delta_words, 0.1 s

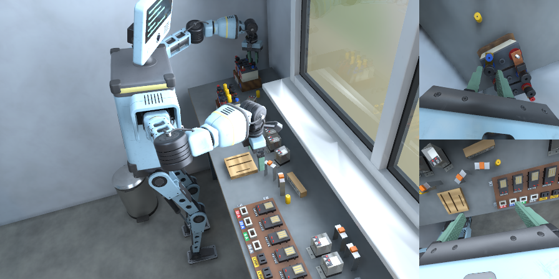R 40 863 870, 0 100 1, 23 1 -97, 110. L 115 940 1748, 1 100 0, -89 1 47, 31. Base. Camera 1113, -10 65 75, 99 15 0

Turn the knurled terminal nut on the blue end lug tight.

R right 0 L right 0 ccw 29 B500500500
